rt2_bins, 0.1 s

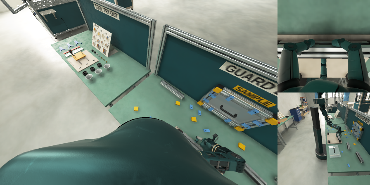R 214 -417 45, -2 1 -100, -88 -48 1, 62, tips 0 -37 151, 30 17 151, -40 23 153. Base. Camera 97 15 841, 52 12 -85, 22 -97 0

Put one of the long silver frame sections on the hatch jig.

0 128 127 131 128 128 128 105 128 126 128 130 130 128 127 129 128 128 128 128
